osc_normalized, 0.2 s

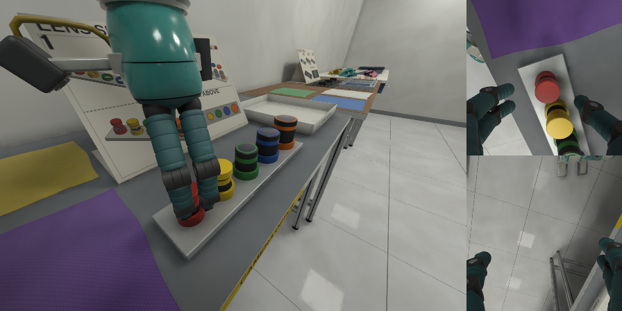R 412 -295 255, 1 0 -100, 0 100 0, 126, tips 0 -75 146, 12 74 147, -12 74 147. L 307 135 88, 1 -1 -100, 67 74 0, 72, tips 0 45 146, 12 -44 146, -12 -43 147. Base. Head 20 32. Camera 189 30 208, 80 29 -53, 34 -94 0

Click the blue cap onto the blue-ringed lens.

[0.000, 0.000, 0.000, 0.000, 0.000, 0.000, -1.00, 0.000, 0.000, 0.000, 0.000, 0.000, 0.000, 0.000, 0.000, 0.000, 0.009, 0.039, 0.186, 0.006, 0.001, 0.014, -0.21, 0.000, 0.000, 0.000, 0.000, 0.000, 0.000, 0.000, 0.000, 0.000, 0.000, 0.000, 0.000, 0.000, 0.000]
